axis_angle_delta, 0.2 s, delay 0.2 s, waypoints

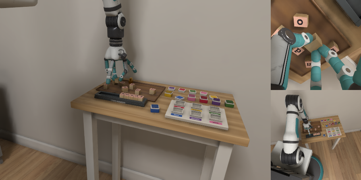R 544 107 67, 1 -3 -100, -28 96 -3, 13, tips 0 -22 146, 112 -36 129, 6 9 147, -6 9 146, -112 -36 129. Base. Camera 18 -550 328, 66 66 -36, 72 -69 4

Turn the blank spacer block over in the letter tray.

position: 0.1 0.0 -0.6; rotation: -0.01 0.01 -1.00 17.5; gripper: 0.0; thumb: 0.0 1.1 -0.6; index: 0.0 0.0 0.1; middle: -0.5 -0.7 -0.5; ring: 0.5 -0.8 -0.5; little: 0.0 0.0 0.1
base: 0.1 0.0 0.0
